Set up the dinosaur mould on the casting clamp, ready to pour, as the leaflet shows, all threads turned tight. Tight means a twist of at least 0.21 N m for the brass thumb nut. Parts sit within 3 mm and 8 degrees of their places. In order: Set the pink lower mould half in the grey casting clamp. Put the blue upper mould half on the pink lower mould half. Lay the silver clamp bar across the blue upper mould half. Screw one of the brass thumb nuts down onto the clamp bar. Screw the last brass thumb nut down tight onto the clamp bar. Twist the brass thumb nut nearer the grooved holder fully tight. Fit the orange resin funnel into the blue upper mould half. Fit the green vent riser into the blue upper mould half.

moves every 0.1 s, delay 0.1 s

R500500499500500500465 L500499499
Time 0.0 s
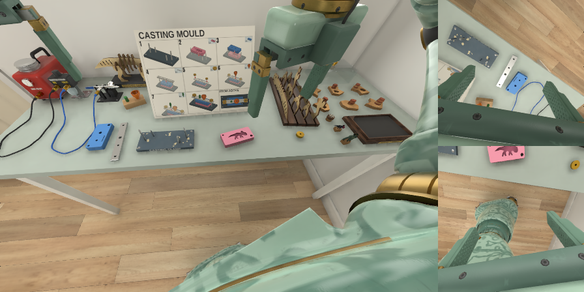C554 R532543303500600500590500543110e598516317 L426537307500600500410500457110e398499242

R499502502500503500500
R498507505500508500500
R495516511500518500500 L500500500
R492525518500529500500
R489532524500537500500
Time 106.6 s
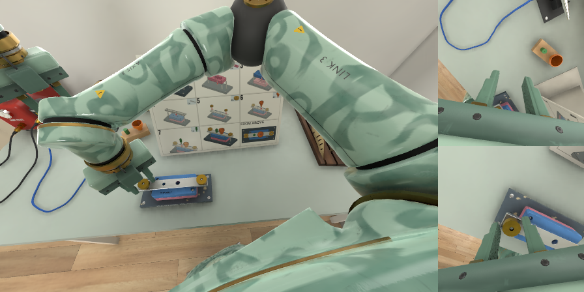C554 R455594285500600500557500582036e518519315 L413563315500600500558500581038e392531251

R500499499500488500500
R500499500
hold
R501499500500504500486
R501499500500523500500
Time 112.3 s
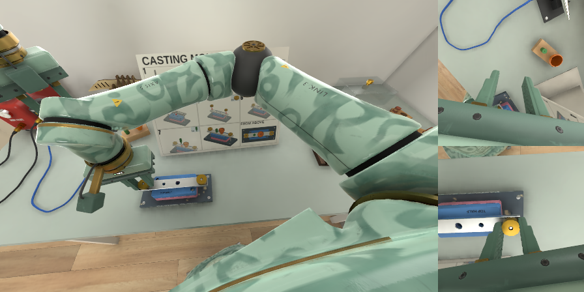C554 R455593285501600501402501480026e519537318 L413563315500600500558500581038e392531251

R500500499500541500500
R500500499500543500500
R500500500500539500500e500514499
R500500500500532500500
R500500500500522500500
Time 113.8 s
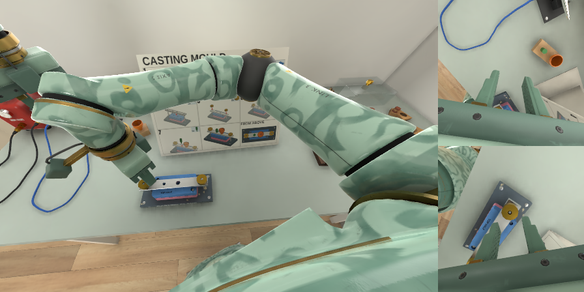C554 R461585290500600500425500566036e526539322 L414563315500600500558500582038e392531251

R539474535500513500500 L521504492500491500500
R541474536500514499500 L536507487500484500500
R541475537501514499500 L548510483500478500500
R541475537501514499500 L556512480500475500500
R540475537500514500500 L559513479500473500500
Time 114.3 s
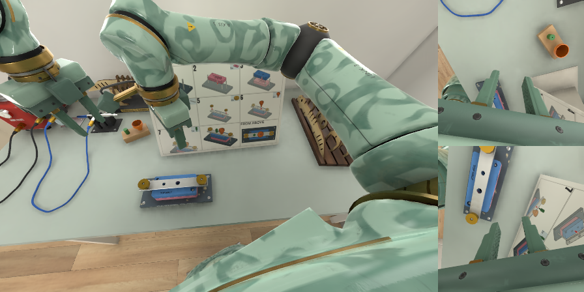C554 R482571310500600500444500583036e551531329 L434567308500600500530500596038e392528251

R540475537500513500500 L560513478500473499500
R541474537500513499500 L560513479499473499500
R540474537500514499500 L561513479499473499500e525488521
R539476536500514499500 L561513479500473500500e529490523
R537478533501512499500 L561513478500473500500
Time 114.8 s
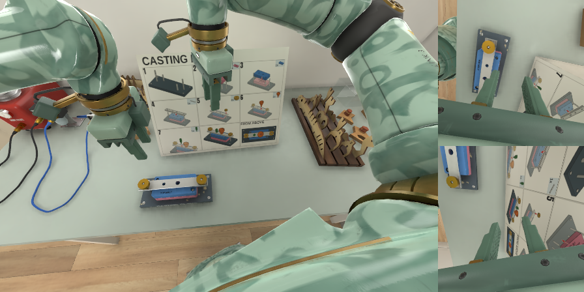C554 R501559328500600500464500593036e570524328 L463574298500600500485500599038e401522258

R531481527501510500500 L559513479500474499500
R521486519500507500500 L555513480500475499500
R512492511500505499500 L546513484500479499500
L529513490500487499500
L513511495500494499500
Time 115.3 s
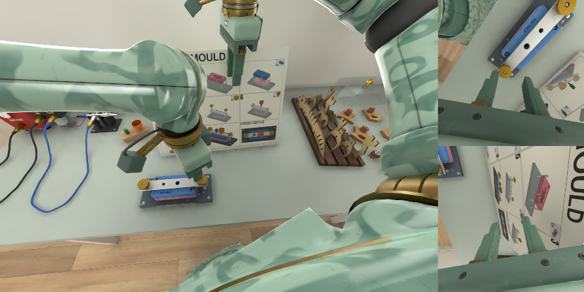C554 R513551339500600500478500597036e581519325 L491582288499600500443500582038e422516270

L504505498
R500499500
hold
L501500500
L501502500
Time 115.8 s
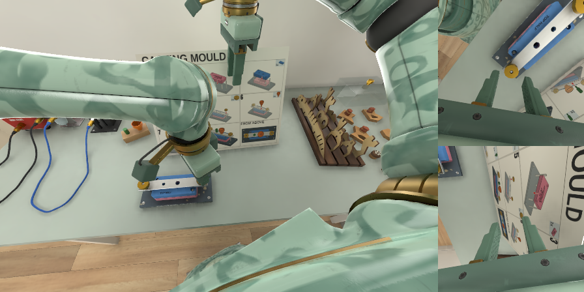C554 R513551339500600500478500597036e582519325 L492583288500600500442500582038e423517270

L501508501
L501513501
L501517501
L501518501
L500516500
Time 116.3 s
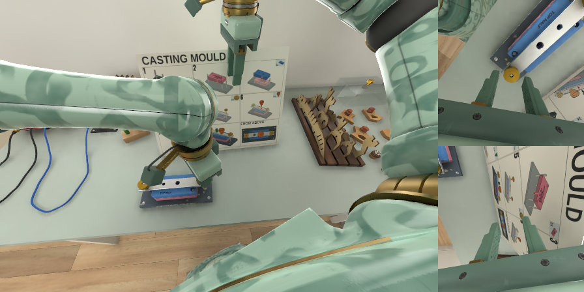C554 R513551339500600500478500597036e582519325 L493591288500600500442500582038e424522272

L500511499501506500483
L500505499500522500500
L500501499500535500500e498520502
L500501500500540500500
L500501500500539500500
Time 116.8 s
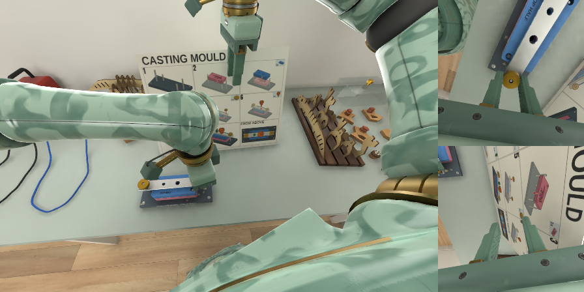C554 R513551339500600500478500597036e582519325 L493593288500600500474500597026e423528273

L500501500500534500500
L500501500500528500500
L500500500500493500500
hold
hold
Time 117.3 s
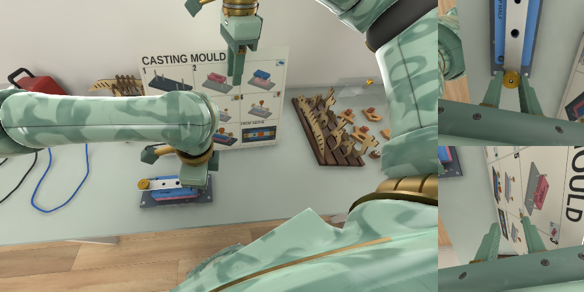C554 R513551339500600500478500597036e582519325 L493594288500600500501500600026e423532273

hold
hold
L500500500500502500492
L500500500500505500500
L500500500500509500500
L500500500500498500500
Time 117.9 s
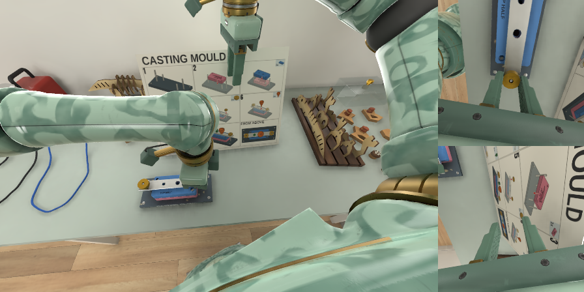C554 R513551339500600500478500597036e582519325 L493594288500600500505500600025e423532273

hold
hold
hold
hold
L500500500500505500500
L500500500500510500500
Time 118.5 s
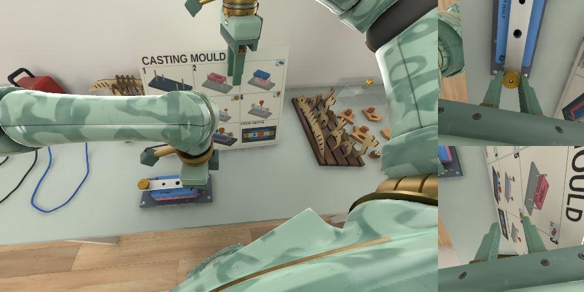C554 R513551339500600500478500597036e582519325 L493594288500600500504500600025e423532273

L500500500500510500500
L500500500500506500511
hold
hold
hold
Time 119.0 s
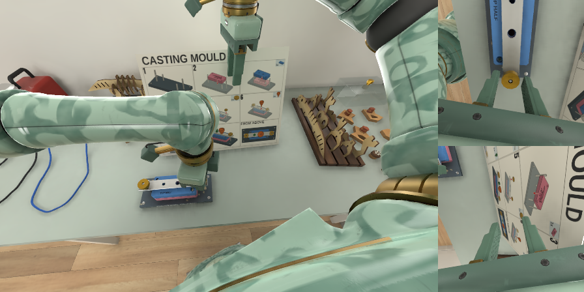C554 R513551339500600500478500597036e582519325 L493594288500600500513500599036e423533273

L500498499
L500491499
L497485501
L482484510
L464486520500501500500
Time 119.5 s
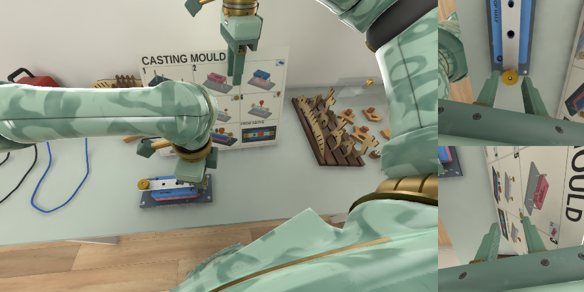C554 R513551339500600500478500597036e581519325 L491590289500600500514500599036e422530273

L452489527
L447491530500502500511e468506482
L445491531e471508482
L444491531501502501500
L445490531501502501500
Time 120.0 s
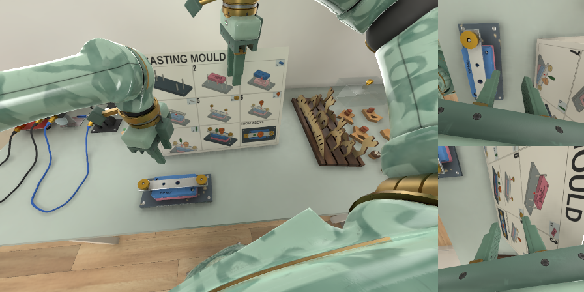C554 R513551339500600500478500597036e582519325 L461584306500600500517500599036e404532263

L446491531
L447492534500502500500
L448493537500503500500
L453495542501504501500
L461498547501506501500
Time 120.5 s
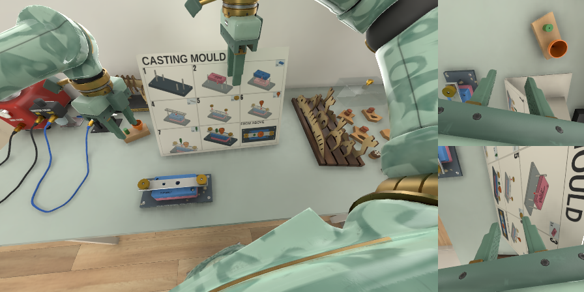C554 R513551339500600500478500597036e582519325 L435580323501600499521501598047e401533260

L480505549501507501500
L498512547501508501500
L505515533502506501500
L505516516502503501500
L502510506
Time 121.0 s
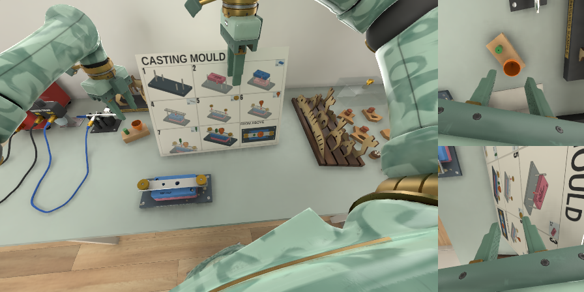C554 R513551339500600500478500597036e581519325 L428586344501600499532501595047e422538273

L502504502
hold
hold
hold
hold
L501508498
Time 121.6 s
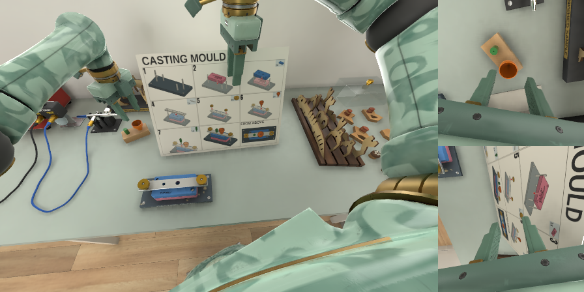C554 R513551339500600500478500597036e582519325 L429587345500600500532500595047e422538273

L501516496500501501500
L501521496
L501521497
L500518498
L500513499
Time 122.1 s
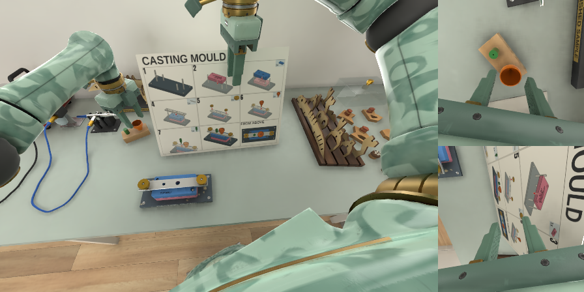C554 R513551339500600500478500597036e582519325 L429595344499600500533500594047e420543272

L500508499
L500505499
hold
hold
L501500500500500500484
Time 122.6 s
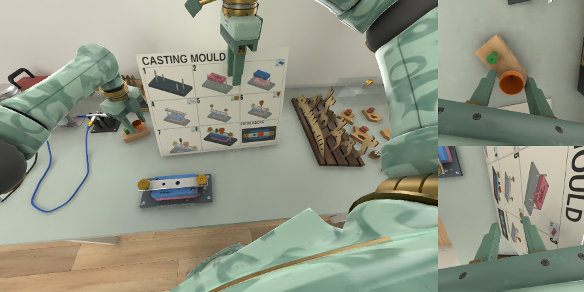C554 R513551339500600500478500597036e582519325 L429600343499600500533500594047e420546272

hold
hold
hold
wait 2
L500493499
L499484497
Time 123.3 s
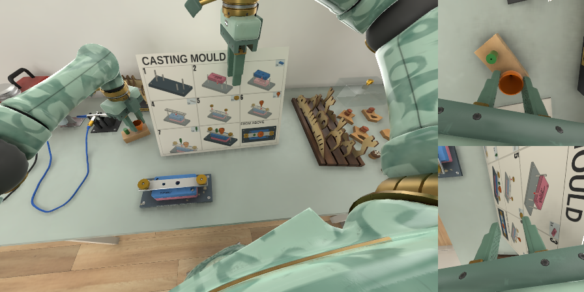C554 R513551339500600500478500597036e582519325 L429600344499600500533500594035e420545272

L496475489
L494470478
L500473463
L511481452e458489472
L525487450
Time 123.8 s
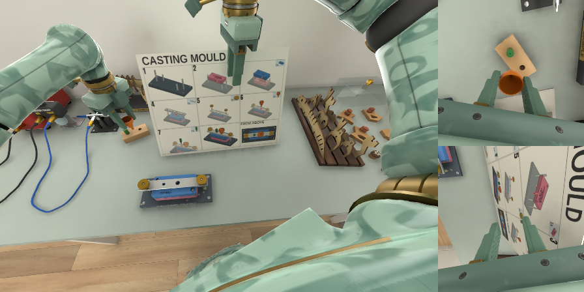C554 R513551339500600500478500597036e582519325 L429587332499600501533499594035e403540262

L537490454498499499500
L544491458
L546492459
L547492460499499499500
L547492460
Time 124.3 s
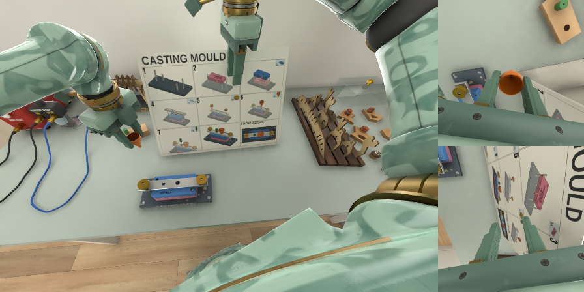C554 R513551339500600500478500597036e582519325 L449582309499600501532499595035e399533258

L548492461499499499500
L547494461
L544497464
L538500468499499499500
L525506479
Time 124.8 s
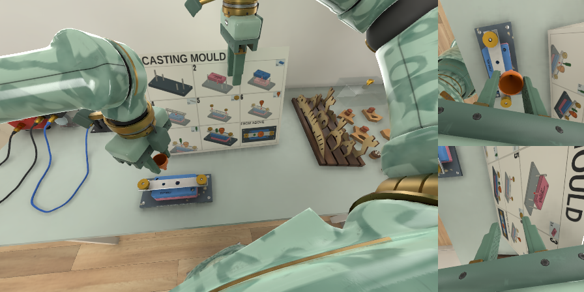C554 R513551339500600500478500597036e582519325 L473579290500600501531499595035e407525264

L512510490
L504508497
L501502499500500500500
hold
hold
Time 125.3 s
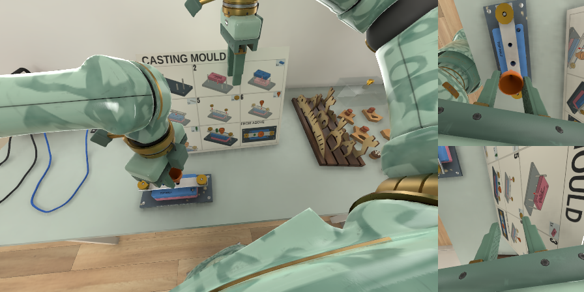C554 R513551339500600500478500597036e582519325 L478582286500600500530500595035e409526265

L500500500
L499502500
L499503500
L498503501
L498503501
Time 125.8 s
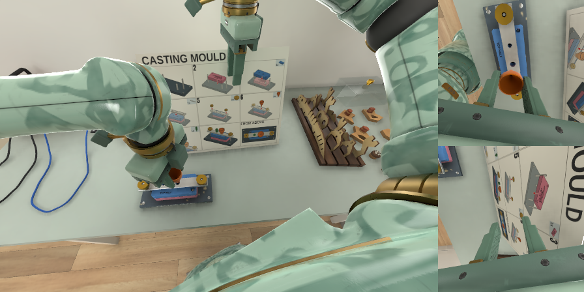C554 R513551339500600500478500597036e582519325 L478583286500600500530500595035e409527265

L498504501
L498504501
L498503501
L498503500
L499504500
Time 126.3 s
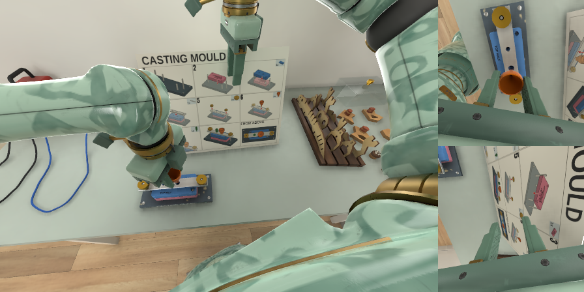C554 R513551339500600500478500597036e582519325 L477585287500600500530500595035e408529265

L500504500
L501504499
L501505499
L500505499
L500504500
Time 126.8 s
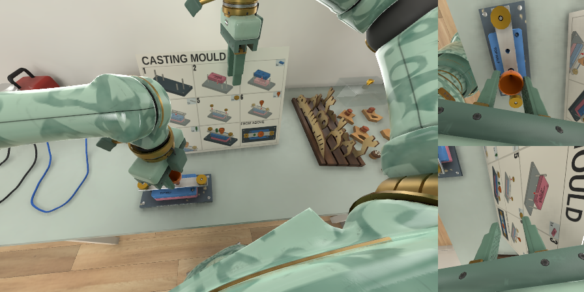C554 R513551339500600500478500597036e582519325 L476588287500600500530500595035e408531265

L500504500
L500505500
L500505499
L500504499
L500505500
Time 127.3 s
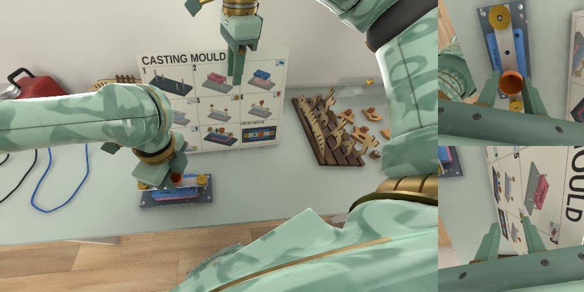C554 R513551339500600500478500597036e582519325 L476591287500600500530500595035e408532265

L500504500
L500502500
L500500500
hold
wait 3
L500500499500500500511
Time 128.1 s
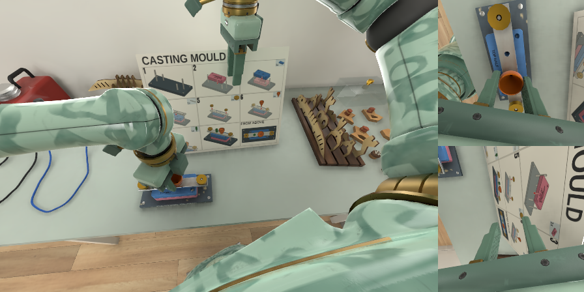C554 R513551339500600500478500597036e582519325 L476592287500600500530500595035e408533265

hold
hold
L500499500
L500495500
L501489500
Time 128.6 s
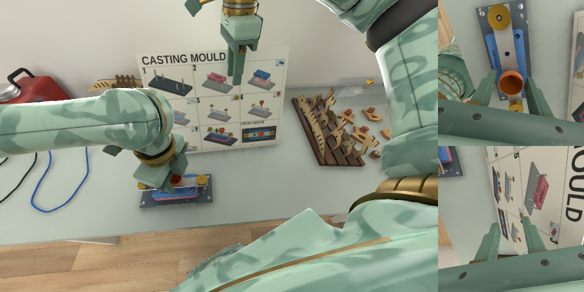C554 R513551339500600500478500597036e582519325 L476591287500600500530500595046e407533265

L494484503
L479481512
L464484523500501500500
L455492532
L453499537500501500479
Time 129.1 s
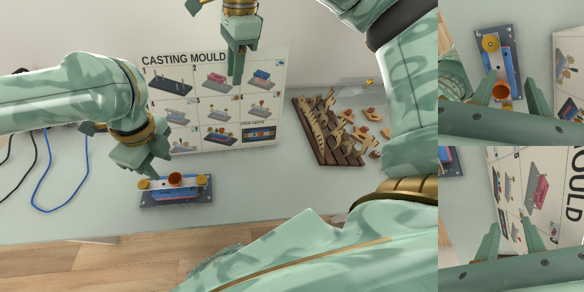C554 R513551339500600500478500597036e582519325 L463584296501600500531500595046e401530260

L453502541
L454503543501501501500
L455504544
L456504545
L456504546
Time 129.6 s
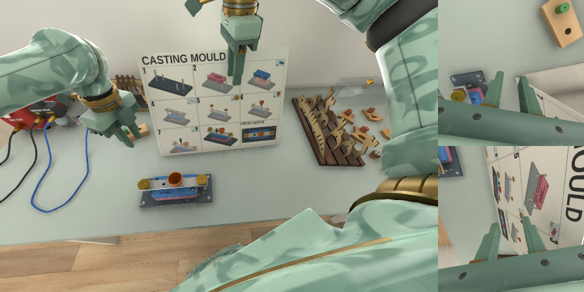C554 R513551339500600500478500597036e582519325 L440585317500600499532500595025e398535258

L458505545501501501500
L461506543
L470508533
L483511518
L493511507
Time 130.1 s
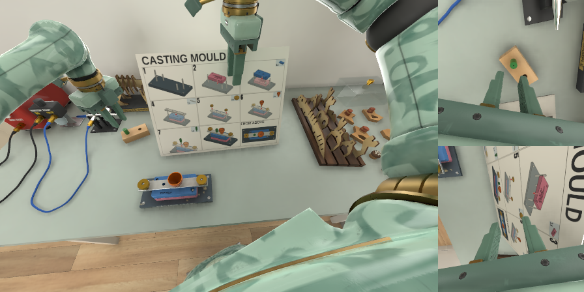C554 R513551339500600500478500597036e582519325 L420590338500600499533501594025e410540267

hold
hold
L501500500
hold
L501502499
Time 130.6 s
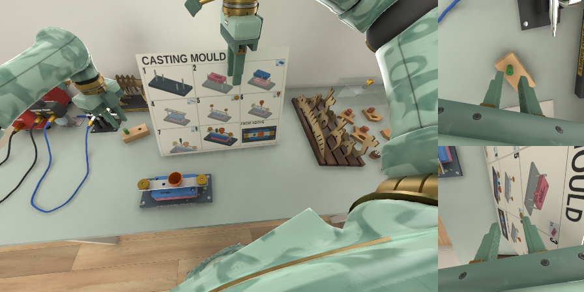C554 R513551339500600500478500597036e582519325 L420591338500600500533500594025e410541267

L501508499
L501514498500500499500
L501517498
L500516499
L500514499
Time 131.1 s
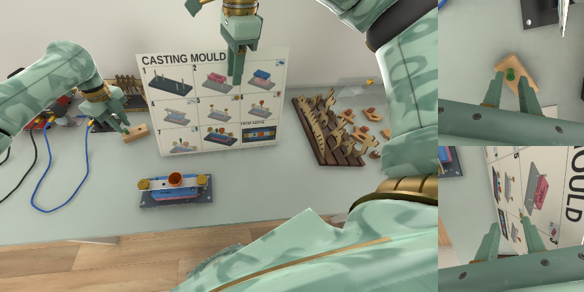C554 R513551339500600500478500597036e582519325 L420599338501600500533500594025e410545266

L501509500
L501506499
L500503499
hold
L500499500
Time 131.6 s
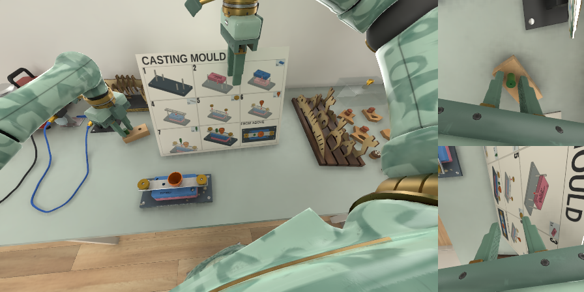C554 R513551339500600500478500597036e582519325 L420602338500600500533500594025e410547266

L501499500500500500484
hold
hold
hold
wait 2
L500492499
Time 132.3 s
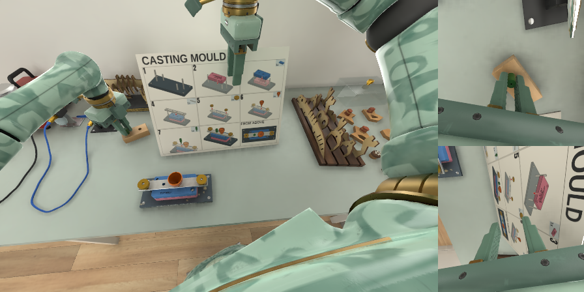C554 R513551339500600500478500597036e582519325 L420602338500600500533500594013e410547266

L501484498
L509476489
L519471478
L529473467500500500500
L537479459
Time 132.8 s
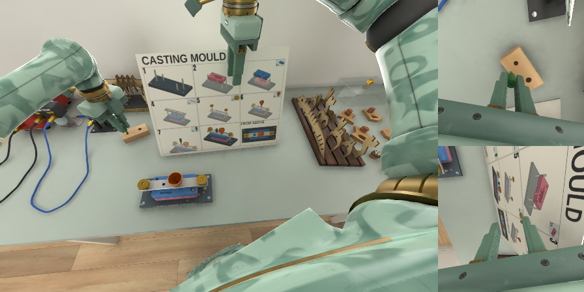C554 R513551339500600500478500597036e582519325 L426591332500600501533499594013e403541262

L540482455
L541483454
L542484454
L542486454498499500500
L542489454
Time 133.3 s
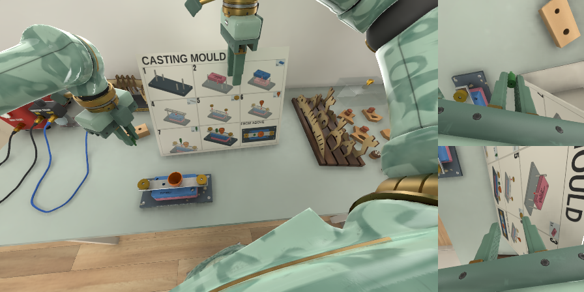C554 R513551339500600500478500597036e582519325 L447582309500600501533499594013e397532256

L542493454499499500500
L540499457499498500500
L535506462
L523511475499499499500
L511513488
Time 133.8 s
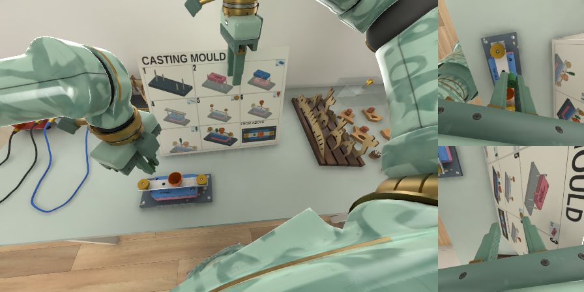C554 R513551339500600500478500597036e581519325 L467581287499600501530500595013e401526259

hold
L501502499
L501500499
hold
hold
hold
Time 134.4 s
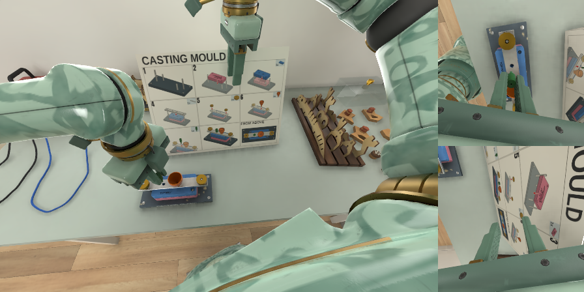C554 R513551339500600500478500597036e582519325 L468584286500600500530500595013e401528260

L500500500
L499502500
L499504500
L499504499
L499504500
L499504500
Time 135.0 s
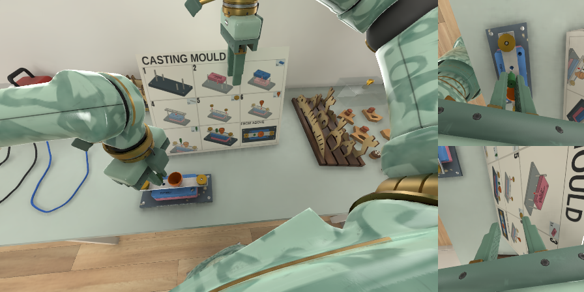C554 R513551339500600500478500597036e582519325 L468586286500600500530500595013e401529260

L499504500
L499504500
L500504500
L500505499
L500505499
